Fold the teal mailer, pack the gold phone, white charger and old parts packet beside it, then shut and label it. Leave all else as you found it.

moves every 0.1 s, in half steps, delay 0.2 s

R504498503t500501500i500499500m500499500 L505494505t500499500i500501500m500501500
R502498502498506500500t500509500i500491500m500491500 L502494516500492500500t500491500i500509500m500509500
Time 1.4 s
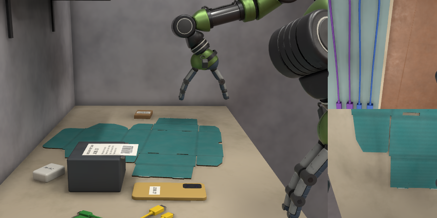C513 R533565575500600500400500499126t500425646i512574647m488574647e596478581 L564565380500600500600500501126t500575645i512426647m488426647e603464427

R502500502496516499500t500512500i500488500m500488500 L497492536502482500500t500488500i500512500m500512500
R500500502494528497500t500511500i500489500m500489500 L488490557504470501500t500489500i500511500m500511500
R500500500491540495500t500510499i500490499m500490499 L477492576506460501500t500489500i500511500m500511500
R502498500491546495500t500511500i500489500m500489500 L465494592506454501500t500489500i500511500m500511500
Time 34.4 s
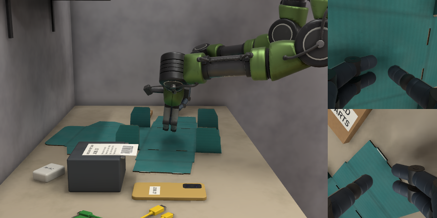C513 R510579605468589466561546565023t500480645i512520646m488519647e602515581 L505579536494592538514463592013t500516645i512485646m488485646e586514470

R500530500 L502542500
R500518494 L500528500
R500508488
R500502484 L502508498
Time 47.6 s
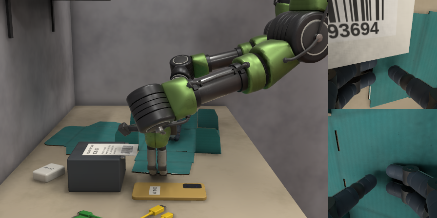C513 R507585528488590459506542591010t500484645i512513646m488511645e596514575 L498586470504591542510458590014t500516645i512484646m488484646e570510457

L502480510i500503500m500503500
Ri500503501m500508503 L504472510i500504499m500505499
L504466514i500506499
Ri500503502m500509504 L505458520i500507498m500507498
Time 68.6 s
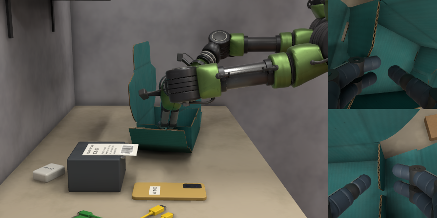C513 R509564568438579500513510599026t500477646i512521646m488521646e630512573 L501571517484578560490438578011t500515645i512489645m488486646e594515466

R529444609461526483500 Li500486504
R537474611460526485500 Li500485504
R543504609458528485500
R545536599458528487500 Li500484504
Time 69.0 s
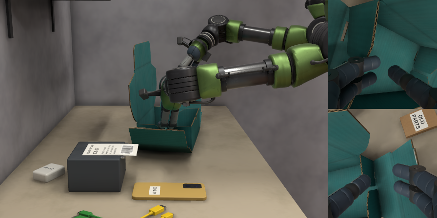C513 R513552584446583490528529592026t500477646i512521646m488521646e626513568 L501571517484578560490438578011t500515645i512489645m488486646e594515466

R545558585458528487500 Li500484505m500487504
R542576559458526487500 Li500484505
R535586535456522487500 Li500483505
R528584507456518487500 Lm500487503
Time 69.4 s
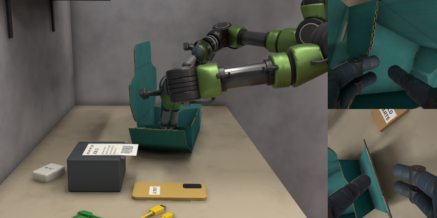C513 R520558599449583478543547577026t500477646i512521646m488521646e619514566 L501570517484578560490438578012t500515645i512488646m488486647e594515466

R516574490458514487500 Li500483504
R510550484470508491500 Li500482505m500487502
hold
R502510494494502498500
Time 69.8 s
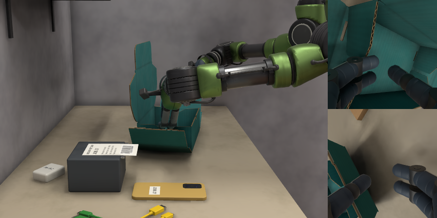C513 R524570601453580463554560560026t500477646i512521646m488521646e614514568 L501570517484578560490438578012t500515645i512487646m488486648e594515466

hold
Li500482504
Li500482504
Li500481504m500486502
hold
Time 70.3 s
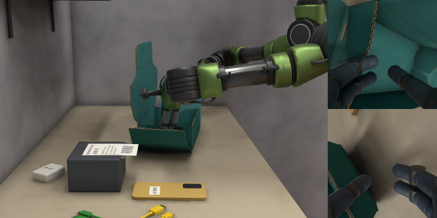C513 R525573600453579460555562556026t500477646i512521646m488521646e614514569 L501570517484578560490438578012t500515645i512486647m488486647e594515466

R498500498
R496502498
hold
hold
Lm500485503
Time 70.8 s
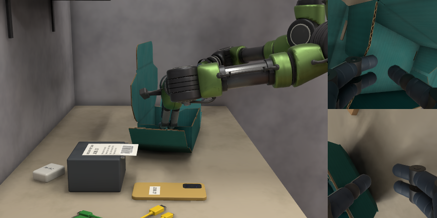C513 R524573600453579460555562556026t500477646i512521646m488521646e614514569 L501570517484578560490438578013t500515645i512486647m488486646e594515466

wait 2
R496508488
R493512478500500502500t500499500i500502501m500502501 Lm500485504
R489508468500488506500
R485496464500472508500t500498499i500503500m500503500
